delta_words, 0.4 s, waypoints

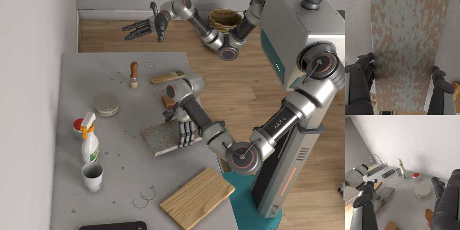R -18 918 1391, -44 7 -89, -85 27 45, 126, tips 0 -76 145, 23 102 130, 0 74 147, -23 102 130. L 136 1140 1085, -12 99 -7, -49 0 87, 125, tips 0 75 144, 23 -68 146, 0 -68 146, -23 -68 146. Base. Camera 1193, 7 69 72, 99 -10 0

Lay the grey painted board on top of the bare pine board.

R right 0t500500500i500500500r500500500 L up 15 tipaway 0 close 15t500471507i500516503m500515503r500514503 B500500500
